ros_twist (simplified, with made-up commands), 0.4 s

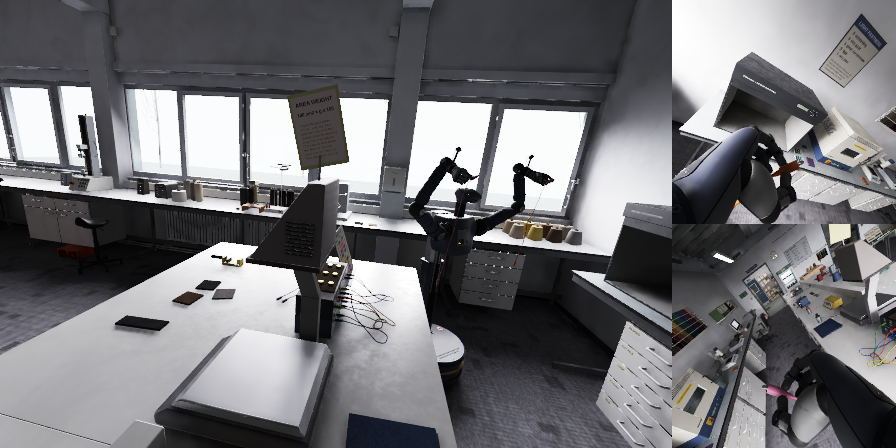R 388 -371 673, 82 44 -38, 43 -90 -10, 2, tips 18 34 106, 19 57 108, 7 44 64, -10 43 57, -22 41 52. L 389 372 673, 82 -43 -38, -42 -90 10, 2, tips 18 -34 107, 19 -56 108, 7 -45 63, -10 -43 56, -22 -42 51. Base. Camera 1348 -1706 761, -85 47 -25, 47 88 7

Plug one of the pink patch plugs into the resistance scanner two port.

right_twist: {linear: {x: 0.000, y: 0.000, z: 0.000}, angular: {x: 0.00, y: 0.00, z: 0.00}}
right_gripper: {position: 0.000}
right_thumb: {thumb_x: 0.000, thumb_y: 0.000, thumb_z: 0.000}
right_index: {index_x: 0.000, index_y: 0.000, index_z: 0.000}
right_middle: {middle_x: 0.000, middle_y: 0.000, middle_z: 0.000}
right_ring: {ring_x: 0.000, ring_y: 0.000, ring_z: 0.000}
right_little: {little_x: 0.000, little_y: 0.000, little_z: 0.000}
left_twist: {linear: {x: 0.000, y: 0.000, z: 0.000}, angular: {x: 0.00, y: 0.00, z: 0.00}}
left_gripper: {position: 0.000}
left_thumb: {thumb_x: 0.000, thumb_y: 0.000, thumb_z: 0.000}
left_index: {index_x: 0.000, index_y: 0.000, index_z: 0.000}
left_middle: {middle_x: 0.000, middle_y: 0.000, middle_z: 0.000}
left_ring: {ring_x: 0.000, ring_y: 0.000, ring_z: 0.000}
left_little: {little_x: 0.000, little_y: 0.000, little_z: 0.000}
cmd_vel: {linear: {x: -0.001, y: 0.000}, angular: {z: -0.006}}
